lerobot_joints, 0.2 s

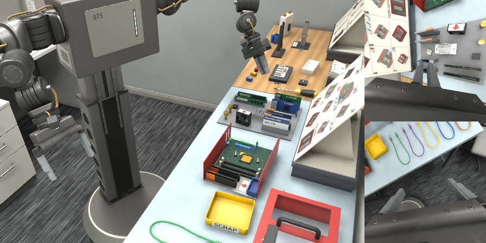R joints 97 66 -93 133 -74 -18 -37, 480 -359 233, 46 9 -88, 20 -98 0, 110. L joints -10 113 -25 133 -17 -26 -142, 420 490 204, 59 0 -81, -80 -15 -59, 11. Torso joints 830. Base. Camera 1223 -523 857, -66 48 -58, 61 79 -3
{"right_j1.pos": 97.2, "right_j2.pos": 66.5, "right_j3.pos": -93.0, "right_j4.pos": 132.5, "right_j5.pos": -74.3, "right_j6.pos": -18.0, "right_j7.pos": -37.3, "right_grip.pos": 100, "left_j1.pos": -10.2, "left_j2.pos": 113.1, "left_j3.pos": -25.0, "left_j4.pos": 133.2, "left_j5.pos": -17.3, "left_j6.pos": -25.8, "left_j7.pos": -142.2, "left_grip.pos": 10, "t1.pos": 830.1, "forward.pos": 0.0, "left.pos": 0.0, "turn_left.pos": 0.0}

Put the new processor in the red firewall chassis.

{"right_j1.pos": 97.2, "right_j2.pos": 66.5, "right_j3.pos": -93.0, "right_j4.pos": 132.5, "right_j5.pos": -74.3, "right_j6.pos": -18.0, "right_j7.pos": -37.3, "right_grip.pos": 100, "left_j1.pos": -10.4, "left_j2.pos": 113.2, "left_j3.pos": -24.7, "left_j4.pos": 133.1, "left_j5.pos": -17.5, "left_j6.pos": -25.7, "left_j7.pos": -141.8, "left_grip.pos": 7, "t1.pos": 830.1, "forward.pos": -0.1, "left.pos": 0.0, "turn_left.pos": 0.0}
